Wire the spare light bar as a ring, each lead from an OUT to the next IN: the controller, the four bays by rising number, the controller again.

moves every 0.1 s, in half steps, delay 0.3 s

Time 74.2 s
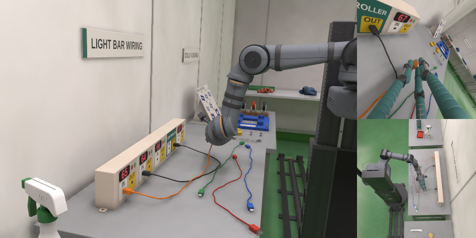C512 R539587584496540592498408540020e560502506

R458500432500464500500
R458502432500464500500
R460502432500464500500
R460500432500464500500
R458498432500466500500
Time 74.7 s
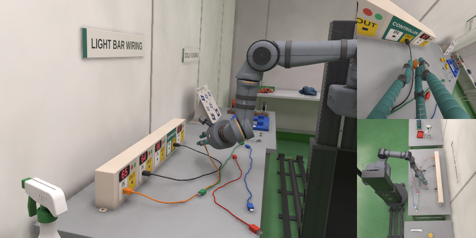C512 R526585564464539585485408536020e563499497

R458500432500466500500
R458500432500464500500
R458502434500462500500
R456500433500462500500
R454502435500464500500
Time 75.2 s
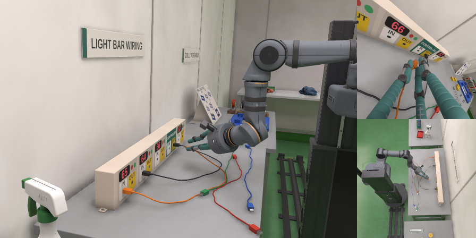C512 R515585545439538569474408528020e567498492

R450504436500464500500e487504508
R446512434500464500500e482512513
R443522439500464500500
R448528446500468500500
R458530459500474500500
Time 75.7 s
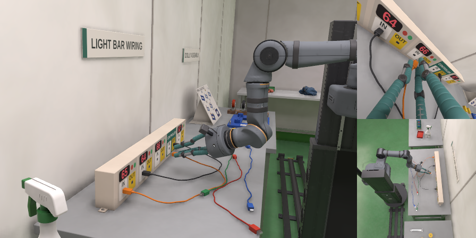C512 R503586527419538545466408517020e567499492

R473526476500484500500
R486516490498492500500
R495508497
hold
hold
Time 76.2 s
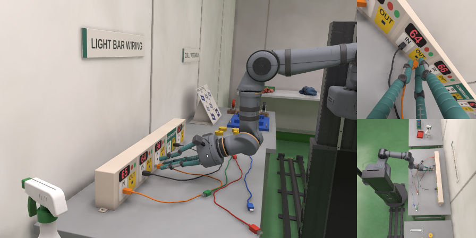C512 R491593516411538526463407509020e563506494

hold
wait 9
R494500501502498500500
R488502502
R484502503500498500500
R484502503
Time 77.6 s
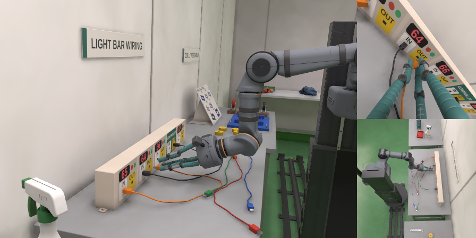C512 R491593516411538525463407510020e563507495

R486500502
R489500504
R495500507
R500500510
R495500507500500502500
